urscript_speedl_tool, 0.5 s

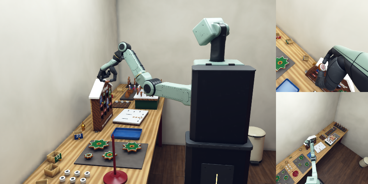R -217 385 1597, 0 100 0, -100 0 4, 16, tips 22 32 129, 23 81 130, 8 53 80, -13 50 71. Base. Camera 1611, -1 28 96, 100 2 0

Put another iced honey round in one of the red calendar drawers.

speedl(in_tool([0.000, 0.000, 0.000, 0.00, 0.00, 0.00]), a=5)
rq_move(227)
set_thumb([0.000, 0.000, 0.000])
set_index([0.000, 0.000, 0.000])
set_middle([0.000, 0.000, 0.000])
set_ring([0.000, 0.000, 0.000])
set_base([-0.018, 0.000, -0.001])
